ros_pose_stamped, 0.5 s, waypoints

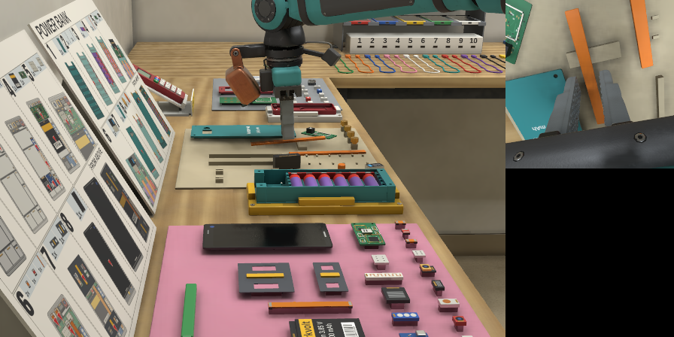R 792 -476 852, -6 -1 -100, -23 97 0, 22. Camera 605 818 1208, 18 -93 -31, -98 -19 1
pose: {position: {x: 0.7922, y: -0.4763, z: 0.8515}, orientation: {x: 0.116, y: -0.993, z: 0.001, w: 0.033}}
gripper: {position: 0.0218}

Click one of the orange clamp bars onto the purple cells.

pose: {position: {x: 0.7926, y: -0.4758, z: 0.8435}, orientation: {x: 0.116, y: -0.993, z: 0.005, w: 0.032}}
gripper: {position: 0.0000}
